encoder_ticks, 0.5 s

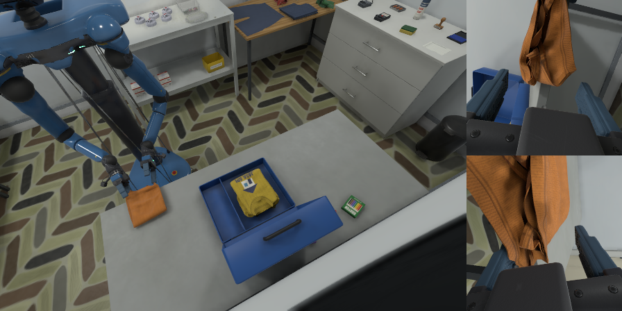R joints -36 -20 104 -59 -30 -21, 465 -55 806, 93 14 -35, 35 -1 94, 80. L joints -47 -27 92 -114 -41 34, 398 74 786, 98 -16 -7, -7 0 -100, 93. Torso joints 644. Base. Camera 1144 329 1823, -53 18 -83, 43 90 -8
1640,1816,3233,1372,1708,1813,80,1516,1745,3097,756,1579,2435,93,644,0,0,2048

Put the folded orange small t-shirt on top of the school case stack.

1666,1829,3291,1610,1638,1586,77,1516,1745,3097,757,1579,2435,93,644,0,0,2048
